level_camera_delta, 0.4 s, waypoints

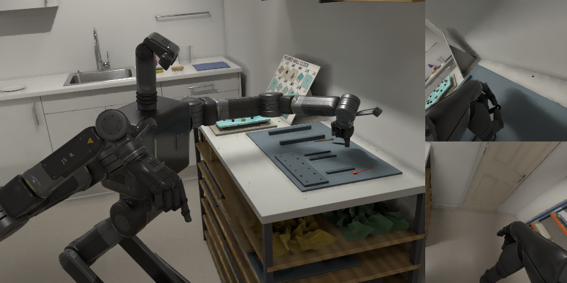R -132 460 787, 0 100 1, 87 0 -49, 65, tips 15 -9 124, 15 99 126, 7 44 74, -10 40 66, -21 39 60. L 468 606 1452, 1 100 7, -18 7 -98, 2, tips 18 -34 106, 19 -57 108, 7 -45 64, -10 -42 57, -22 -41 52. Base. Camera 645, -3 36 93, 100 7 0

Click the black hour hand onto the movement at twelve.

R499500500500500500499t500500500i500504499m500500499r500500499l500500500 L478466508500531500498t500498499i501503498m500500502r500501502l501500502 B500500500
